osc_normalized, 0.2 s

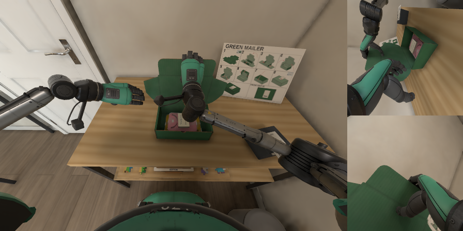R 565 -43 270, 88 -3 -48, 48 -1 88, 61, tips 15 9 124, 21 86 125, 4 85 125, -12 85 122, -28 92 108. L 479 187 173, 65 -1 -76, 2 100 0, 68, tips 15 -5 124, 21 -89 126, 4 -88 125, -13 -89 122, -28 -90 109. Base. Head 1 45. Camera 122 1 518, 63 1 -77, 1 -100 0

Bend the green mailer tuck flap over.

[-0.035, -0.007, -0.002, -0.006, -0.199, -0.003, -0.25, 0.000, 0.000, 0.000, -0.006, -0.005, 0.000, 0.000, 0.000, 0.000, 0.000, 0.000, 0.000, -0.001, -0.013, 0.004, 0.000, 0.000, 0.000, 0.000, 0.000, 0.000, -0.43, 0.000, 0.000, 0.000, 0.000, 0.000, 0.000, 0.000, 0.000, 0.000, 0.000, 0.000, 0.000, 0.000, 0.000, 0.000, 0.000, 0.000, 0.000, 0.000, 0.000]
